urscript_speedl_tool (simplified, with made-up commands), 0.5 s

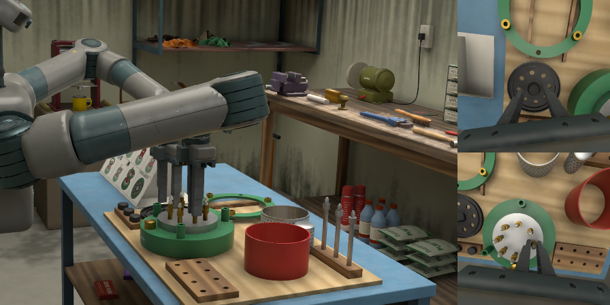R -61 531 1708, 1 100 0, 40 0 -91, 15. L -143 590 1969, 0 100 0, 62 0 -78, 52. Base. Camera 646, 1 22 98, 100 -4 0

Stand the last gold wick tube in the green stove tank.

right: speedl(in_tool([0.002, 0.000, 0.003, 0.00, -0.02, 0.00]), a=5)
right: rq_move(196)
left: speedl(in_tool([0.000, 0.001, 0.020, 0.00, 0.00, 0.00]), a=5)
left: rq_move(151)
set_base([0.000, 0.000, 0.000])
